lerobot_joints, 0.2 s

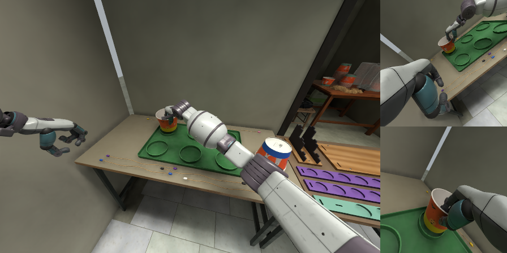R joints 86 9 -54 71 28 -53 28, 962 142 937, 29 16 -95, 86 39 33, 0, tips 22 50 153, 34 68 154, 9 66 154. L joints 49 99 -24 119 93 -47 6, 593 474 1045, -1 0 -100, -94 34 1, 10, tips 24 -36 133, 26 -78 135, 9 -55 92. Torso joints 440. Base. Head 0 35. Camera 223 0 1413, 82 0 -57, 0 -100 0
{"right_j1.pos": 86.4, "right_j2.pos": 8.6, "right_j3.pos": -53.7, "right_j4.pos": 71.0, "right_j5.pos": 27.9, "right_j6.pos": -53.0, "right_j7.pos": 27.5, "right_grip.pos": 0, "right_thumb_x.pos": 22.0, "right_thumb_y.pos": 49.6, "right_thumb_z.pos": 153.3, "right_index_x.pos": 34.1, "right_index_y.pos": 68.3, "right_index_z.pos": 154.4, "right_middle_x.pos": 8.7, "right_middle_y.pos": 66.4, "right_middle_z.pos": 153.6, "left_j1.pos": 48.9, "left_j2.pos": 99.2, "left_j3.pos": -24.5, "left_j4.pos": 118.8, "left_j5.pos": 92.6, "left_j6.pos": -47.3, "left_j7.pos": 6.4, "left_grip.pos": 8, "left_thumb_x.pos": 24.3, "left_thumb_y.pos": -36.1, "left_thumb_z.pos": 132.7, "left_index_x.pos": 26.2, "left_index_y.pos": -78.3, "left_index_z.pos": 134.7, "left_middle_x.pos": 8.6, "left_middle_y.pos": -54.6, "left_middle_z.pos": 91.8, "t1.pos": 440.4, "forward.pos": 0.0, "left.pos": 0.0, "turn_left.pos": 0.0, "pan.pos": 0.1, "tilt.pos": 35.0}

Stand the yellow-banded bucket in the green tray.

{"right_j1.pos": 86.0, "right_j2.pos": 7.9, "right_j3.pos": -53.7, "right_j4.pos": 68.9, "right_j5.pos": 29.2, "right_j6.pos": -52.7, "right_j7.pos": 26.6, "right_grip.pos": 0, "right_thumb_x.pos": 22.1, "right_thumb_y.pos": 56.7, "right_thumb_z.pos": 151.2, "right_index_x.pos": 33.5, "right_index_y.pos": 65.2, "right_index_z.pos": 153.3, "right_middle_x.pos": 8.7, "right_middle_y.pos": 61.9, "right_middle_z.pos": 150.8, "left_j1.pos": 48.9, "left_j2.pos": 99.2, "left_j3.pos": -24.5, "left_j4.pos": 118.8, "left_j5.pos": 92.6, "left_j6.pos": -47.3, "left_j7.pos": 6.4, "left_grip.pos": 8, "left_thumb_x.pos": 24.3, "left_thumb_y.pos": -36.7, "left_thumb_z.pos": 133.0, "left_index_x.pos": 26.2, "left_index_y.pos": -79.8, "left_index_z.pos": 134.7, "left_middle_x.pos": 8.6, "left_middle_y.pos": -54.6, "left_middle_z.pos": 93.1, "t1.pos": 440.4, "forward.pos": -0.1, "left.pos": 0.1, "turn_left.pos": 0.0, "pan.pos": 0.1, "tilt.pos": 35.0}
